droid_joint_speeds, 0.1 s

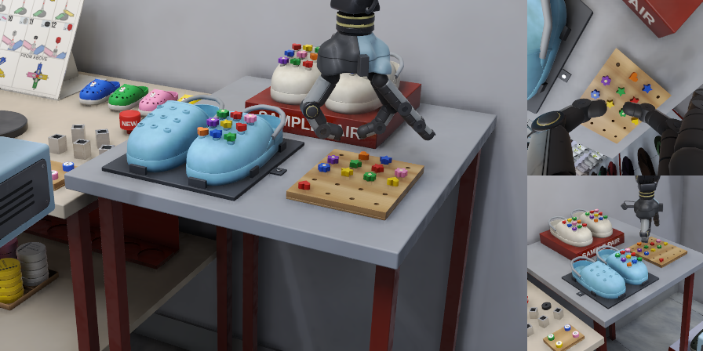R joints 11 46 -21 92 21 45 20, 719 -311 912, 0 -1 -100, 49 -87 1, 24, tips 0 -25 158, 30 125 157, 0 22 161, -30 122 159. Torso joints 532. Camera -504 -618 1386, 86 32 -40, 36 -93 1

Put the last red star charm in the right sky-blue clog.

[0.11, 0.20, -0.05, -0.24, 0.05, 0.11, 0.14, 0.84, 0.000, 0.000, 0.000, 0.000, 0.000, 0.000, 0.000, 0.000, 0.000, 0.000, 0.000, 0.000, 0.000]
